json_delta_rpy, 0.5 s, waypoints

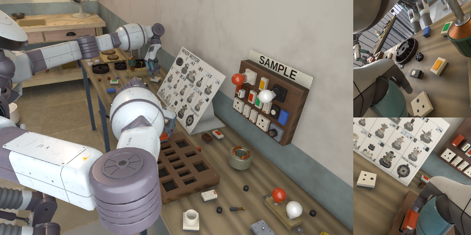R 648 -151 70, -1 1 -100, 100 0 -1, 25, tips 22 27 153, 22 88 154, 9 56 78. L 871 466 57, 20 -21 -96, 74 68 0, 35, tips 21 -19 153, 22 -96 155, 8 -54 93. Camera 314 -902 686, 39 74 -54, 90 -44 4

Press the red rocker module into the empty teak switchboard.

{"right": {"position": {"x": 0.0, "y": 0.1, "z": -11.2}, "grip": 0.08, "thumb": {"thumb_x": 0.7, "thumb_y": 7.4, "thumb_z": -1.0}, "index": {"index_x": 0.5, "index_y": -6.6, "index_z": -1.0}, "middle": {"middle_x": 0.0, "middle_y": -0.8, "middle_z": 0.6}}, "left": {"position": {"x": -0.2, "y": 0.0, "z": 0.1}, "thumb": {"thumb_x": 0.3, "thumb_y": 0.0, "thumb_z": 0.0}, "index": {"index_x": 0.0, "index_y": -0.1, "index_z": 0.0}, "middle": {"middle_x": 0.0, "middle_y": 0.0, "middle_z": -0.1}}}
